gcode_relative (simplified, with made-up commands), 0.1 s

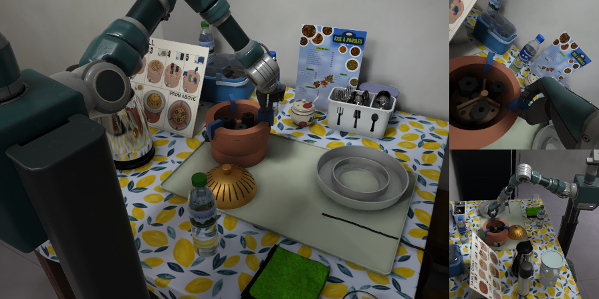R 37 -704 186, 1 -4 -100, 35 -94 4, 9, tips 14 34 125, 24 58 126, 6 58 126, -10 43 56, -22 42 51. Base. Camera -560 183 845, 53 -60 -60, -77 -63 -4

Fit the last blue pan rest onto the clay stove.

G91 G1 X0.3 Y0.2 Z-2.8 A0.0 B0.0 C0.0 S0.0
